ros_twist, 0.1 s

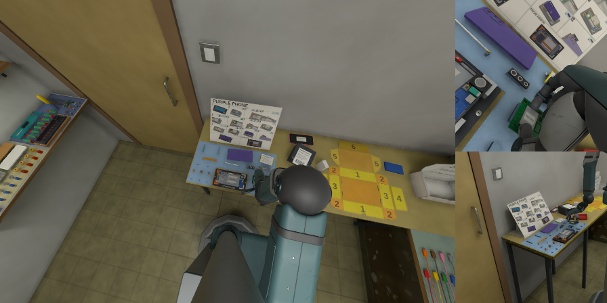R 51 465 39, 0 0 -100, 1 100 0, 14, tips 17 26 107, 18 65 108, 7 44 67. Base. Head 100 66. Camera -69 232 908, -7 40 -91, 98 18 0

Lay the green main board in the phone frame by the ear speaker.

twist: {linear: {x: 0.000, y: 0.000, z: 0.000}, angular: {x: 0.00, y: 0.00, z: 0.00}}
gripper: {position: 0.000}
thumb: {thumb_x: 0.000, thumb_y: 0.000, thumb_z: 0.000}
index: {index_x: 0.000, index_y: 0.000, index_z: 0.000}
middle: {middle_x: 0.000, middle_y: 0.000, middle_z: 0.000}
cmd_vel: {linear: {x: -0.152, y: 0.000}, angular: {z: 0.00}}
head: {pan: 0.00, tilt: 0.00}
